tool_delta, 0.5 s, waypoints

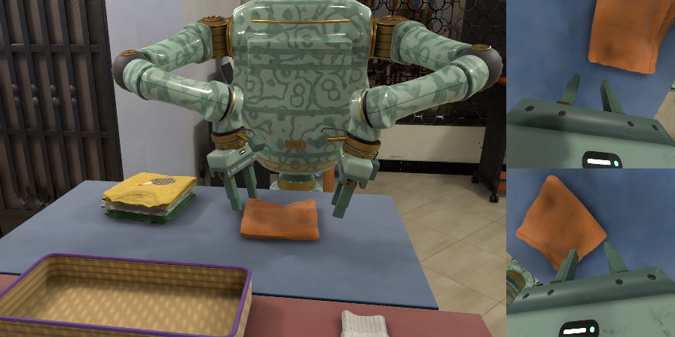R -19 357 850, 21 98 2, -57 14 -81, 48. L 171 354 807, -23 97 11, 11 -9 99, 39. Base. Camera 437, 0 32 95, 100 0 0

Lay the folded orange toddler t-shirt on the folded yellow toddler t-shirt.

R493520495507505449492 L525508511497502503500
